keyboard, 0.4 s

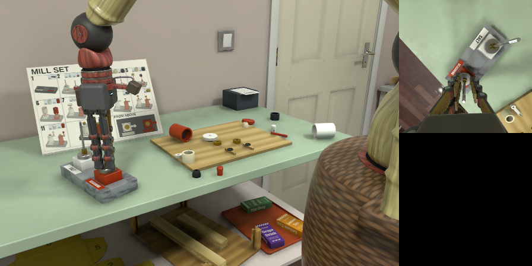R -220 309 717, 0 100 0, 9 0 100, 24. Camera 1253, -1 33 94, 100 2 0

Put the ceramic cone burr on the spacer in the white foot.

> d1 r67 z15
